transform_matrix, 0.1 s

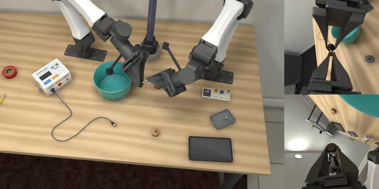R 276 17 169, 55 75 -36, -74 24 -63, 29. L 266 59 192, 22 -80 -56, -70 27 -66, 9. Camera 926 191 1188, -50 -13 -86, -22 98 -1
right matrix: 0.388 -0.740 0.549 0.276 -0.613 0.237 0.754 0.017 -0.688 -0.629 -0.362 0.169; gripper: 0.029
left matrix: -0.675 -0.704 0.220 0.266 -0.541 0.270 -0.796 0.059 0.501 -0.657 -0.564 0.192; gripper: 0.009

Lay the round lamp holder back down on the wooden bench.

right gripper: 0.024
left matrix: -0.702 -0.677 0.219 0.261 -0.538 0.304 -0.786 0.072 0.466 -0.670 -0.578 0.191; gripper: 0.006
